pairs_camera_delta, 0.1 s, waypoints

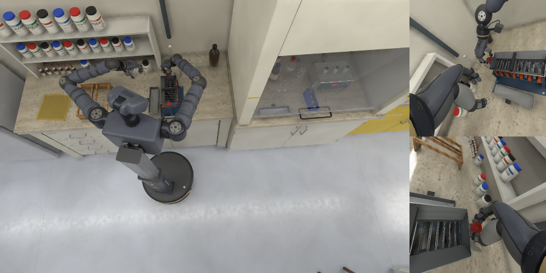R -287 -489 1760, 1 36 93, -90 -41 17, 20, tips 15 26 124, 24 59 125, 6 63 126, -10 40 64, -21 39 58. L -464 -424 1562, 1 36 93, -64 72 -27, 46, tips 15 -16 124, 24 -77 126, 7 -77 125, -10 -40 66, -21 -39 60. Base. Camera 1690, -1 -36 -93

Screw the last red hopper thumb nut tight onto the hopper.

R: position x=-1 y=+1 z=+0 rotation rx=+0.1 ry=+8.4 rz=+22.6 grip=-14 thumb thumb_x=+2 thumb_y=+19 thumb_z=-6 index index_x=-2 index_y=-11 index_z=-4 middle middle_x=-1 middle_y=-12 middle_z=-6 ring ring_x=+0 ring_y=+0 ring_z=-5 little little_x=+1 little_y=+0 little_z=-4 | L: position x=+1 y=+0 z=+0 rotation rx=+0.0 ry=-0.1 rz=-0.2 grip=-1 thumb thumb_x=+0 thumb_y=+0 thumb_z=+0 index index_x=+0 index_y=+0 index_z=+0 middle middle_x=+0 middle_y=+0 middle_z=+0 ring ring_x=+0 ring_y=+0 ring_z=+0 little little_x=+0 little_y=+0 little_z=+0 | base forward=+0 left=+0 turn_left=+0.0
